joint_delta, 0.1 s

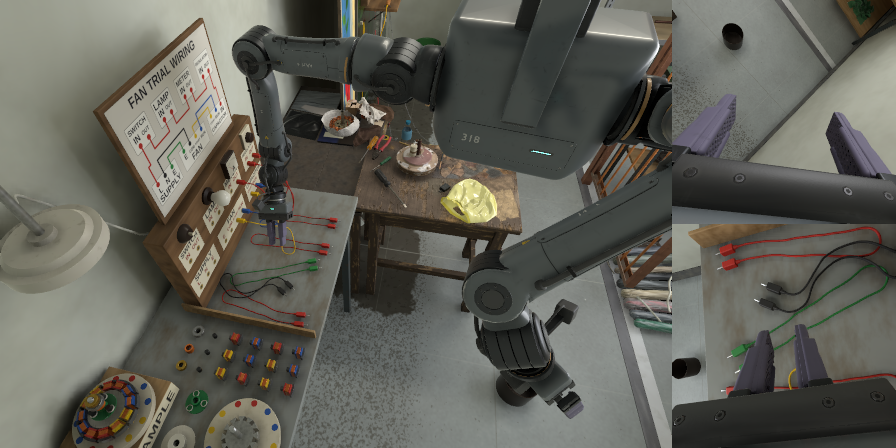R joints -5 94 -86 98 35 9 -99, 191 -547 121, 54 22 -81, 21 -97 -12, 24. L joints 120 -5 -139 89 -75 41 123, 457 153 387, -22 48 -85, 67 71 22, 94. Torso joints 607. Camera 771 -65 1040, -59 -28 -76, -39 92 -4

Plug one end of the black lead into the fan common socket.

R523439535408448619370500
